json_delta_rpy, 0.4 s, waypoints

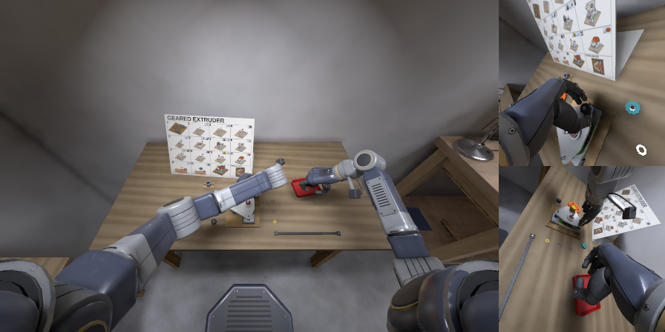R 481 -251 127, 0 1 -100, 33 94 1, 11, tips 17 28 106, 17 66 108, 7 44 74, -10 40 66, -22 39 60. L 524 1 73, 0 0 -100, -59 -81 0, 31, tips 15 -24 124, 24 -70 125, 7 -70 125, -10 -42 59, -22 -41 54. Base. Head 0 50. Camera 111 -2 734, 64 0 -77, 0 -100 0

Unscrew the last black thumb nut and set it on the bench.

{"right": {"position": {"x": 0.2, "y": -0.1, "z": 0.0}, "thumb": {"thumb_x": -0.1, "thumb_y": 0.3, "thumb_z": 0.3}, "index": {"index_x": 0.0, "index_y": 0.3, "index_z": -0.2}, "middle": {"middle_x": 0.0, "middle_y": 0.1, "middle_z": 0.2}, "ring": {"ring_x": 0.0, "ring_y": 0.1, "ring_z": 0.0}, "little": {"little_x": 0.2, "little_y": 0.0, "little_z": 0.1}}, "left": {"position": {"x": 2.7, "y": 0.4, "z": 0.5}, "rotation": {"roll": -0.3, "pitch": -0.2, "yaw": -50.3}, "grip": 0.33, "thumb": {"thumb_x": 0.2, "thumb_y": -0.3, "thumb_z": 0.0}, "index": {"index_x": -0.9, "index_y": 0.1, "index_z": 0.0}, "middle": {"middle_x": 0.0, "middle_y": -0.4, "middle_z": 0.0}, "ring": {"ring_x": -0.1, "ring_y": 0.7, "ring_z": 5.2}, "little": {"little_x": 0.4, "little_y": 1.0, "little_z": 4.2}}, "base": {"forward": 0.0, "left": -0.1, "turn_left": 0.0}}
